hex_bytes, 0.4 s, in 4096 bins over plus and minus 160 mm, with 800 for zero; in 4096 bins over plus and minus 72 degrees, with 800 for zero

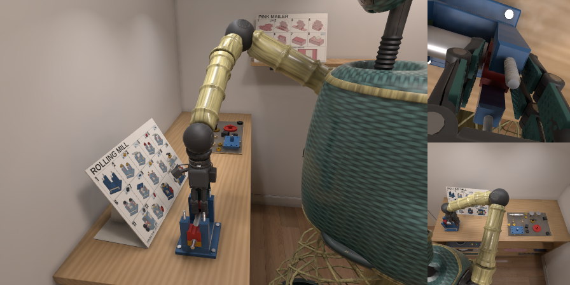R -46 522 628, 0 100 0, 13 0 99, 42. Base. Camera 624, -1 44 90, 100 1 0

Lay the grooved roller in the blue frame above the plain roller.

8038016D4800800800A06800800800
